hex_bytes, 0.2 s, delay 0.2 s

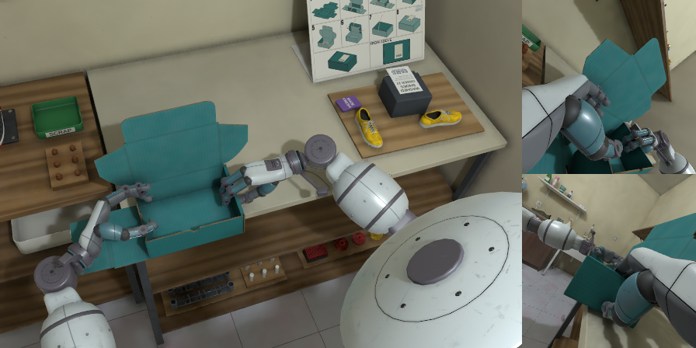R 8 1149 774, -58 80 -16, -77 -60 -21, 20, tips 20 43 151, 30 88 154, 6 77 154. L -203 1093 695, 96 2 27, 26 16 -95, 69, tips 22 -18 153, 30 -118 155, 6 -98 155. Base. Camera 1995, 5 80 60, 100 -7 0

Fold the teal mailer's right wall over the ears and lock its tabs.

7FF82D8299B17F67ED98980C72C81580086E8078008AE8067BD8A95AE8407BD7E57B48008008008008597FF800800800800800800
